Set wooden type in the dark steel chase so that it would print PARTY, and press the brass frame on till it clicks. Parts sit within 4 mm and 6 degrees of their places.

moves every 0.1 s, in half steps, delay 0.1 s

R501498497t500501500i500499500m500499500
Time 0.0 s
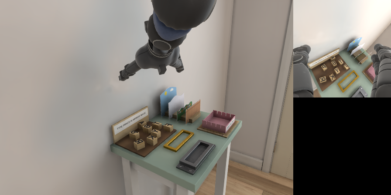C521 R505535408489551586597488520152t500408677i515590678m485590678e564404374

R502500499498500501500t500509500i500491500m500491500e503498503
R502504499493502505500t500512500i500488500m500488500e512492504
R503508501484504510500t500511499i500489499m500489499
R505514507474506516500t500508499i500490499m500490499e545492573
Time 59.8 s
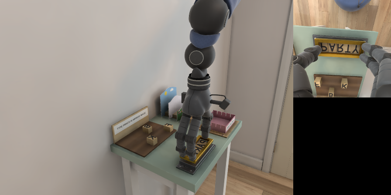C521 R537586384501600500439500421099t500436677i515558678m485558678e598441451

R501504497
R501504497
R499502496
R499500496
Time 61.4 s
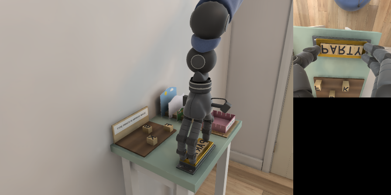C521 R538589385500600499439499421105t500435676i515563678m485563678e598443453

R501526497m500505500
R501528497i500506500
Rt500497500m500505500
Ri500507500
Rm500506501
hold
R501526496t500496501i500507500
R501516496i500508500
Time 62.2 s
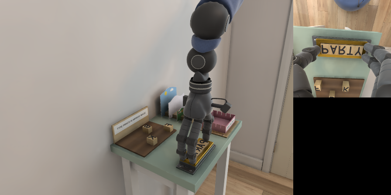C521 R538589385500600498439499421106t500434676i515563678m485563678e599444453

R501504497t500493501i500511500m500510500
R501498497t500484500i500519499m500520499
R501494497t500480499i500513500m500525498
Rt500485498i500505500m500513499
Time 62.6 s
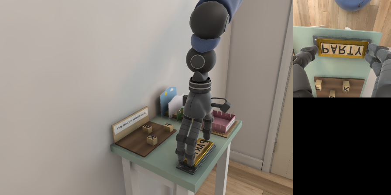C521 R538589385501600499439500421131t500424677i515578678m485577678e599443453

R501496496t500497499i500498500m500499500
R501504496t500504500m500493501
R499508498t500505501
R499510498
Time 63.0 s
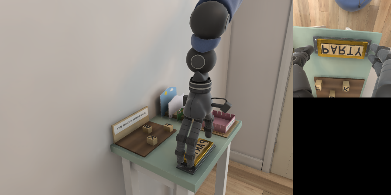C521 R538589385501600499439500421139t500418676i515579678m485581678e598443453

R499510498t500504500i500495500m500495500
R501508497t500509500i500494500m500495500e497506503
R501504497t500503500i500494500m500495500e501502502
Rt500498500i500499500m500499500
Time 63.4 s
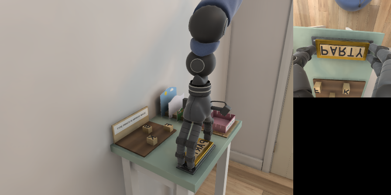C521 R538591385501600499439500421129t500424676i515575677m485576678e597445453

Rt500503502i500494502m500495501
R501498497t500511503i500489503m500491502
R501496497t500516502i500485502m500487502
Rt500514502i500486502m500487502
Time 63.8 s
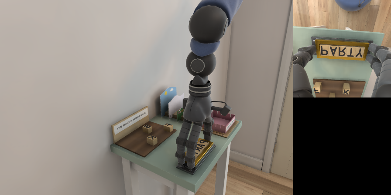C521 R538591385501600499439500421127t500424677i515574678m485574678e597444453

Rt500515502i500485502m500486502
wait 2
Rt500508501i500493501m500493501
R501500497t500501500i500501500m500501500
R501496497t500499500i500502500m500502500
R501490497t500497500i500503500m500503500
R499480498t500496500i500503500m500503500
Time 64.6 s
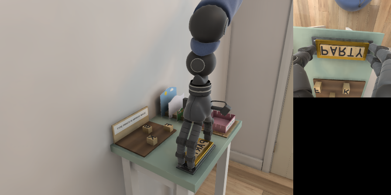C521 R538591385501600499439500421130t500423677i515576678m485576678e597444453

R499468498t500496500i500503500m500503500
R497448497501500502500i500503500m500503500
R497432497502500506500e541456490
R494424500503500509500e548450487
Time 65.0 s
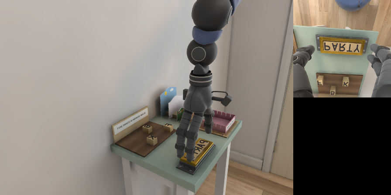C521 R538582385500600500439500421138t500418677i515580678m485580678e601440452

R492426501505500513500e553456488
R492434501507500514500t500500499
R490438501508500516500
R487442500507500519500
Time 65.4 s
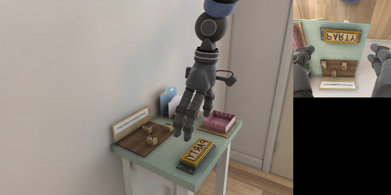C521 R536567386489599504439497421139t500419677i515580678m485580678e612429448

R489450500507500519500
R490460501508500516500e534480494
R490468501507500514500e528484494
R493478498504500511500e522494501
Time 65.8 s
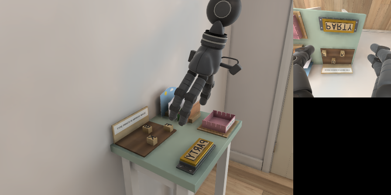C521 R533557387476597509439493421139t500418676i515580678m485580678e620423447

R496486499502500506500
hold
R499496496501500502500
R501498496
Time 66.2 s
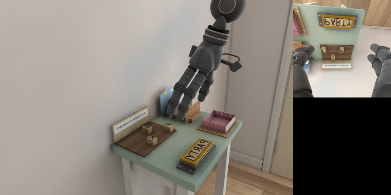C521 R532555387472596510440491421139t500418676i515580678m485580678e623421446

hold
hold
hold
hold
